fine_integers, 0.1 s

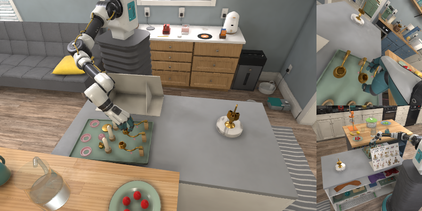R 390 -664 116, 0 0 -100, 100 9 0, 42, tips 15 18 124, 24 75 126, 7 76 126, -10 40 66, -22 39 59. Base. Camera 816 -1114 798, -34 65 -68, 90 44 -3
39011,-66423,11580,21141,23213,-68,4216,1507,1822,12445,2375,7508,12559,658,7569,12562,-1017,4004,6618,-2159,3876,5936,0,0,0

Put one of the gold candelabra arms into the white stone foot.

39068,-66387,10065,21146,23222,-56,4183,1520,1812,12446,2370,7577,12555,655,7577,12558,-1045,4058,6586,-2109,3876,5972,-1,1,-1
